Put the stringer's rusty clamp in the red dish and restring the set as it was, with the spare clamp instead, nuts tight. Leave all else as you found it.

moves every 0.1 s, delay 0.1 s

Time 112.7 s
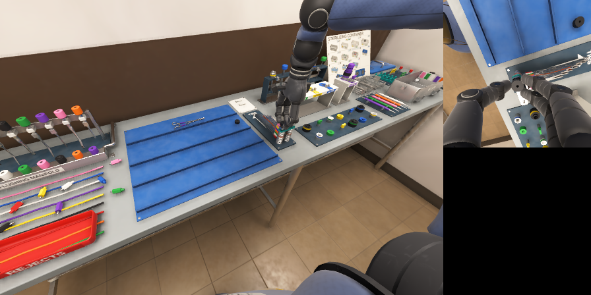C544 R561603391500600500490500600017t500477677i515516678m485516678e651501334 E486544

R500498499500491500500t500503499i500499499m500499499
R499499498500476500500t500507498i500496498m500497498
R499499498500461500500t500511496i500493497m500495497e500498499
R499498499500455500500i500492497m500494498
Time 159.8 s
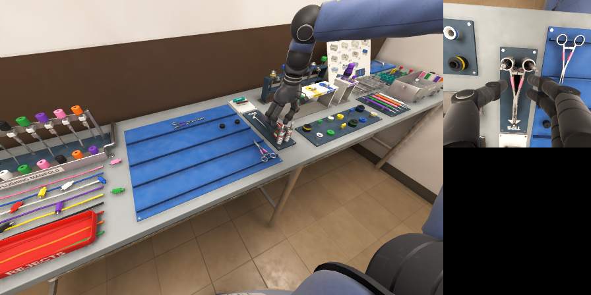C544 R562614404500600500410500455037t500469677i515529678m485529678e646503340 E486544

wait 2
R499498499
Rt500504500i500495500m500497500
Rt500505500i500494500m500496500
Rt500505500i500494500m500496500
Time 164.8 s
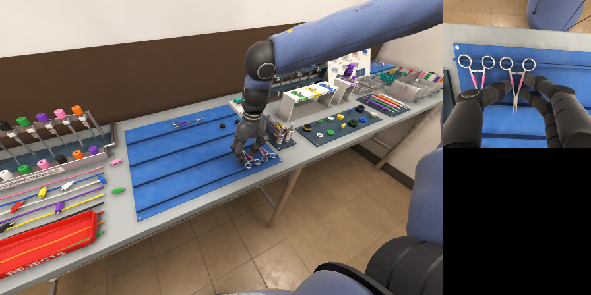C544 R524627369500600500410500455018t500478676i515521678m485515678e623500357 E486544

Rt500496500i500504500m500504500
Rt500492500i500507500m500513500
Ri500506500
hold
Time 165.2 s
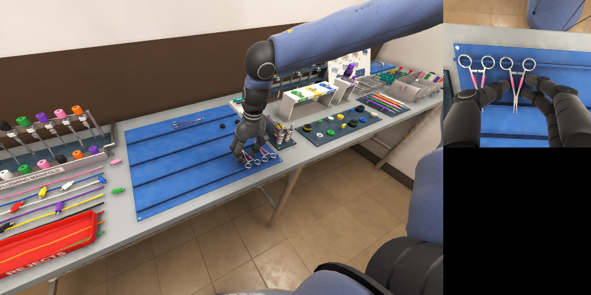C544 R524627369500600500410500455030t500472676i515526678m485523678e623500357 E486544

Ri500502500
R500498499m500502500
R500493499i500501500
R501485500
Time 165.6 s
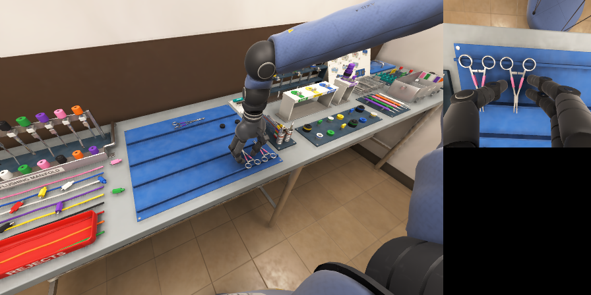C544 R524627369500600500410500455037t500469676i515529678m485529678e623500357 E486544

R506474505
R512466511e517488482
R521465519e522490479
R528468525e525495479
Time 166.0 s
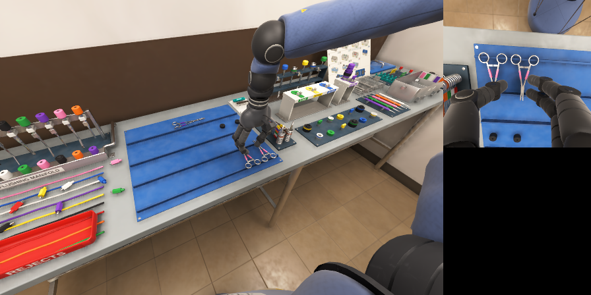C544 R529615373500600500411500455038t500469676i515530678m485529678e628496352 E486544

R532471528e524498480
R532472529e520499482
R533474530e517499484
R534478531e515501487
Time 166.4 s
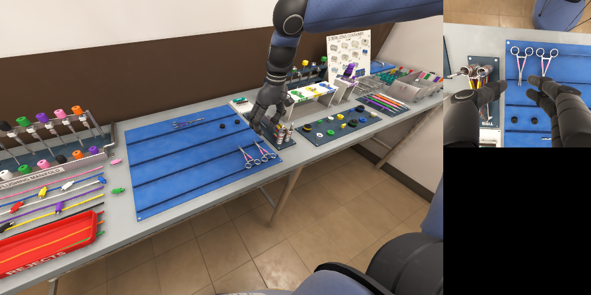C544 R543603386499600500411499455038t500469676i515530678m485529678e638494342 E486544

R535488532e513505491
R535498531e511509495
R528511525e508512500
R518520517e505513503
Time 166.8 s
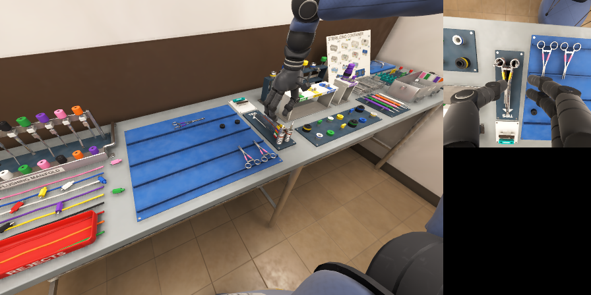C544 R559601401499600499411499455038t500469676i515530678m485529678e645497338 E486544

R509524508e502513505
R502523501
R499516498
R499508498
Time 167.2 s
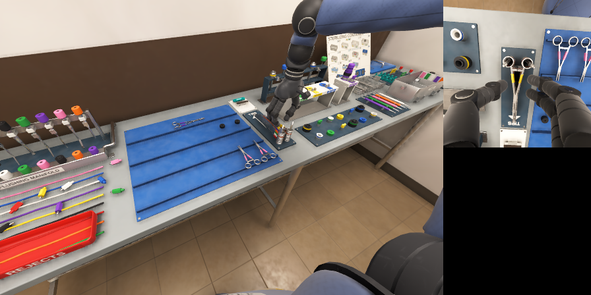C544 R562610404500600499410500455038t500469676i515530678m485529678e646500339 E486544

R499503498
R499500499
hold
hold
hold
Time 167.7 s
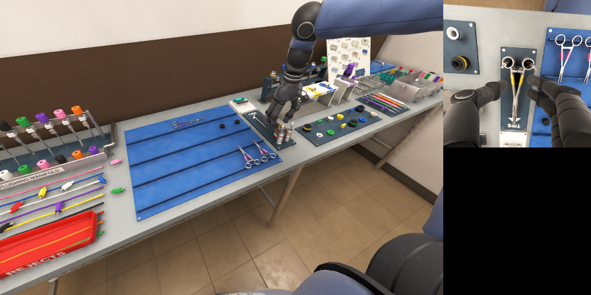C544 R562612404500600500410500455038t500469676i515530678m485529678e646501340 E486544

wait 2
R499503498
R500508498
R500509499
R499506499
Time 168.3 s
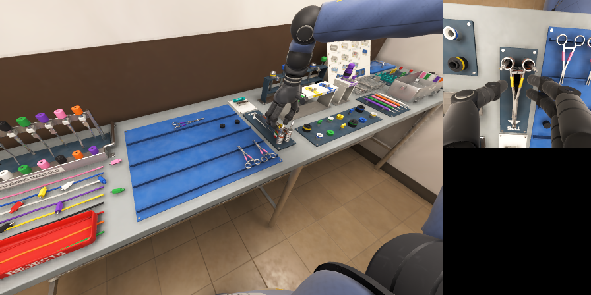C544 R562615404500600500410500455038t500469676i515530678m485529678e646503340 E486544

hold
hold
hold
Rt500504501i500495500m500496501
hold
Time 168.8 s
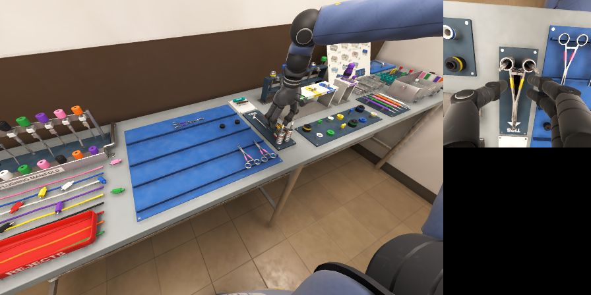C544 R562616404500600500410500455036t500470676i515529678m485529678e646504341 E486544

Rt500504500i500495500m500495500
Rt500506500i500495500m500494500
Rt500506500i500495500m500494500
Rt500505500i500495500m500494500
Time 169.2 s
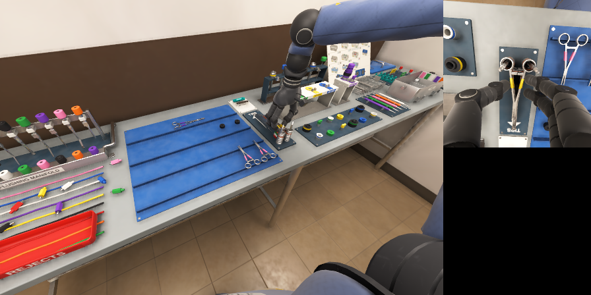C544 R562616404500600500410500455025t500476677i515523678m485523678e646504341 E486544

Ri500498500m500494500
Rt500500499i500500499m500494500
Rm500494500
Rt500502499i500498499m500499499
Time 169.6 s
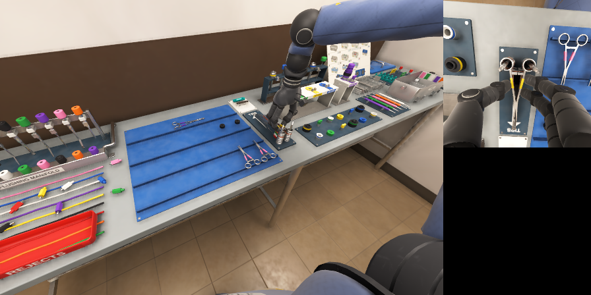C544 R562616404500600500410500455020t500477677i515522678m485516679e646504341 E486544

Rt500506498i500495499m500498498
Rt500510497i500493498m500496497
Rt500511497i500492498m500493498
Ri500492498m500493498
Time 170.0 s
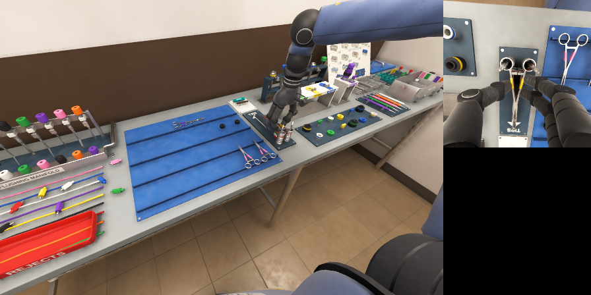C544 R562616404500600500410500455017t500479676i515521678m485516678e646504341 E486544

R499495499
R499489499
R499480499i500491497e499491496
R499471499
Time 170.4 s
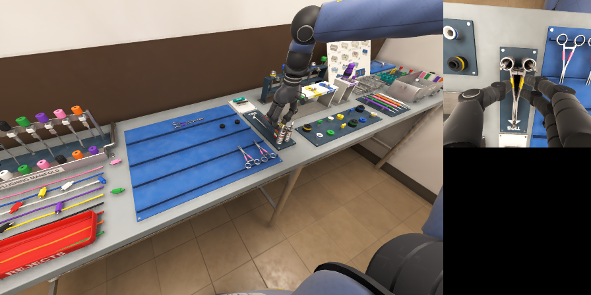C545 R562612404500600500410500455017t500480676i515521678m485516678e646501339 E486544

R499464498
R498463497
R490472492
R477485483e490489503
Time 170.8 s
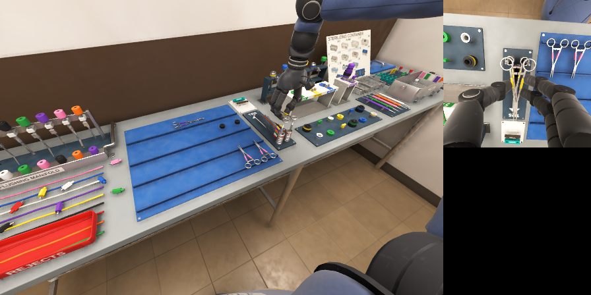C544 R560598402500600501410500455017t500480676i515521678m485516678e645496337 E486544

R466497474e487490507
R460505469e485495511
R459512468e484499514
R461516468e483501515
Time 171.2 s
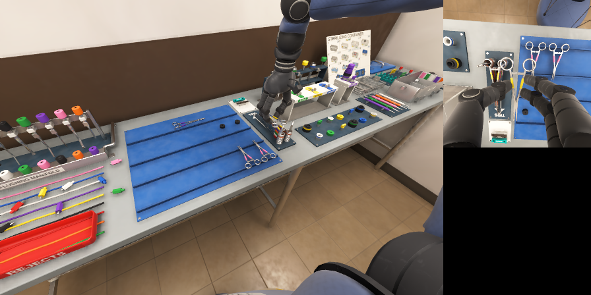C544 R544600390501600501410501455017t500480676i515521678m485516678e638492341 E486544

R461518468e481502517
R461519468e478503519
R460519469e476503520
R460520469499501501500e473504521
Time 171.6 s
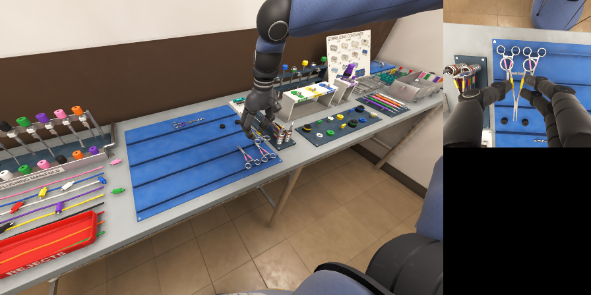C544 R527609376501600501410501455017t500480676i515521678m485516678e626491350 E486544

R461519470e471504521
R462519470e469505521
R467519474e472507519
R477519481
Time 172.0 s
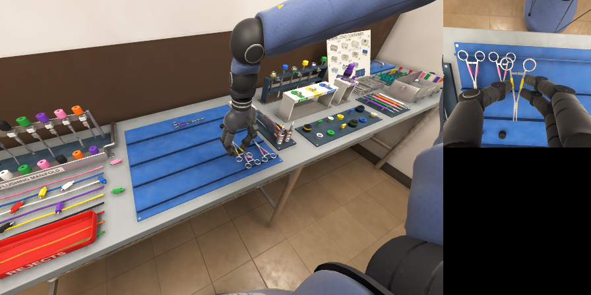C544 R512617364501600500410501456017t500480676i515521678m485516678e611491359 E486544

R486519488
R493519493
R496516497
R498510498
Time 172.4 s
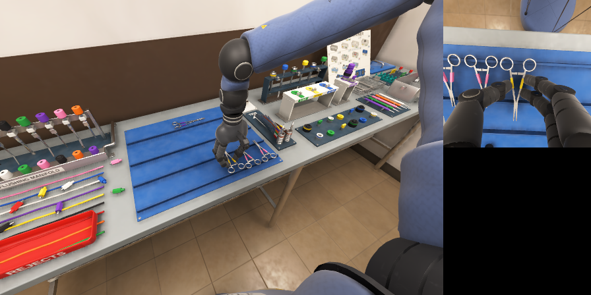C544 R508626361500600500410500456017t500480676i515521678m485516678e606496364 E486544

R499505499
hold
hold
hold
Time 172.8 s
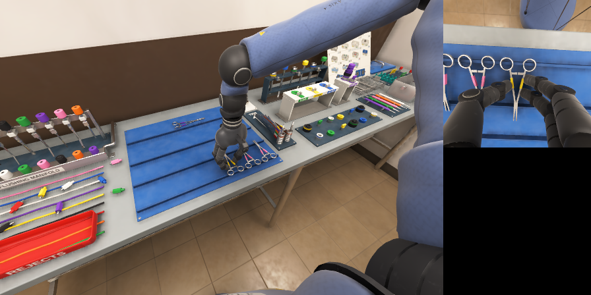C544 R508628361500600500410500456017t500479677i515521678m485516678e606497365 E486544

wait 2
Rt500505499i500495499m500497499
Rt500501500i500499500m500499500
Rt500499500i500502500m500502500
Rt500497500i500503500m500503500
Rt500496500i500504500m500504500
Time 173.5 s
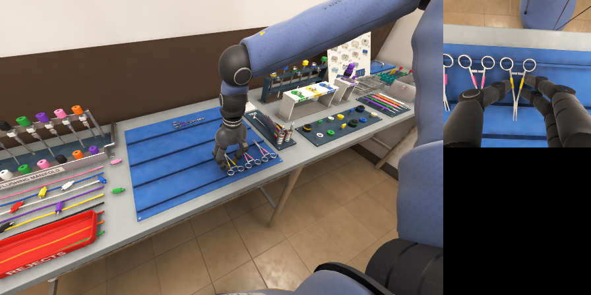C544 R508628361500600500410500456019t500478677i515522678m485517678e606497365 E486544

Rt500492500i500507500m500510500
Rm500510500
Rm500508500
Ri500501500
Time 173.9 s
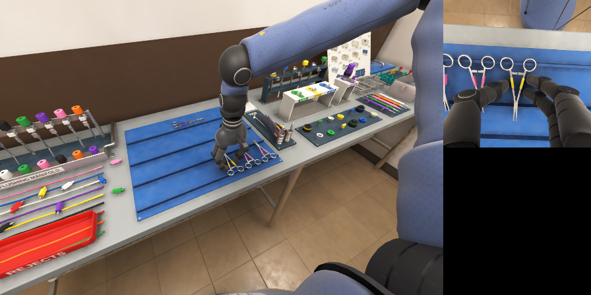C544 R508628361500600500410500456034t500471677i515528678m485525678e606497365 E486544

hold
R499496499
R500490499
R503481502e509490491
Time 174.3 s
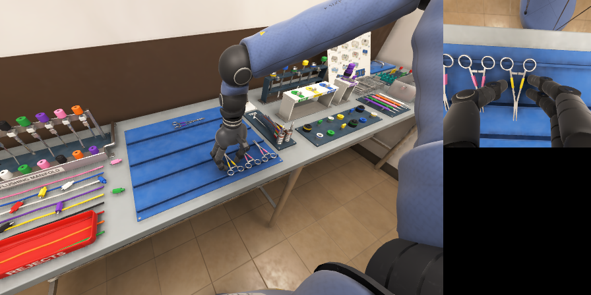C544 R508627361500600500410500456038t500470677i515530678m485529678e606497364 E486544

R509472507e517486485
R519470513e527489481
R529474521e535496479
R534478527e537501479
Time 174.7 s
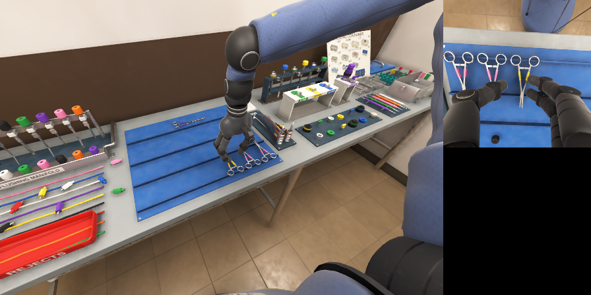C544 R514616366500600500410500456038t500470677i515530678m485529678e618491356 E486544

R536480528e534503480
R535480527e531502480
R535480527e527502481
R535479527e524502482
